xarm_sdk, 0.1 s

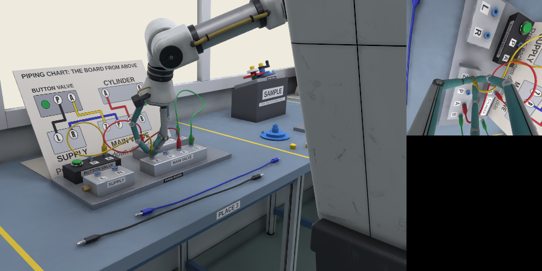R 693 -240 874, 30 -6 -95, 94 -15 30, 8, tips 0 -10 199, 10 4 199, -8 7 200. Base. Camera -70 268 1187, 71 -64 -29, -67 -75 1
arm.set_servo_cartesian([692.8, -239.6, 874.3, 162.4, 0.5, 80.5])
arm.set_gripper_position(37)
arm.move_thumb(0.0, -9.7, 199.2)
arm.move_index(9.6, 3.6, 199.1)
arm.move_middle(-7.7, 7.3, 199.6)
base.move(0.0, 0.0, 0.0)

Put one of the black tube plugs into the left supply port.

arm.set_servo_cartesian([693.3, -239.2, 873.9, 162.3, 0.2, 68.7])
arm.set_gripper_position(22)
arm.move_thumb(0.0, 4.4, 194.3)
arm.move_index(-9.4, -5.4, 191.1)
arm.move_middle(9.3, -5.7, 191.6)
base.move(0.0, -0.1, 0.0)
